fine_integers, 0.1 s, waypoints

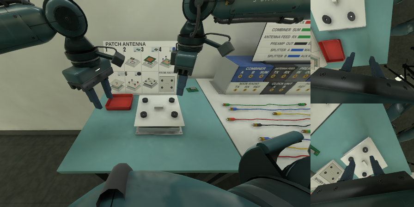R 373 -194 995, 0 0 -100, -79 61 0, 44. L 408 66 973, -1 -1 -100, -82 57 0, 44. Base. Head -16 42. Camera 110 -23 1192, 71 -21 -67, -28 -96 0
37333,-19420,99520,13776,-28205,-47,4427,40802,6646,97273,14451,-27794,16,4357,0,0,0,-2827,7331

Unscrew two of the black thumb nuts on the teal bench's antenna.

38481,-20995,98758,4723,-30954,27,4427,39665,3047,96425,5906,-30750,34,4357,32,-4,4,-2802,7326
